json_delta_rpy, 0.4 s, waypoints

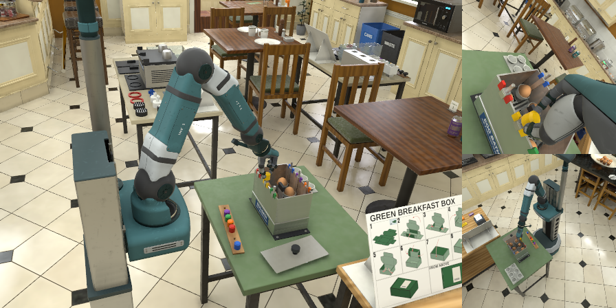R 510 179 214, 2 -5 -100, 91 41 0, 10, tips 16 29 124, 16 64 126, 7 45 62. Base. Camera -90 -942 1033, 32 80 -51, 94 -34 5

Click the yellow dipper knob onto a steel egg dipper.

{"arm": {"position": {"x": -1.0, "y": 0.1, "z": -0.6}, "rotation": {"roll": -0.1, "pitch": 0.1, "yaw": 0.1}, "grip": 0.21, "thumb": {"thumb_x": -0.7, "thumb_y": -7.2, "thumb_z": -0.1}, "index": {"index_x": -0.7, "index_y": 7.2, "index_z": -0.1}, "middle": {"middle_x": 0.0, "middle_y": -1.2, "middle_z": 7.8}}, "base": {"forward": 0.1, "left": 0.0, "turn_left": 0.0}}
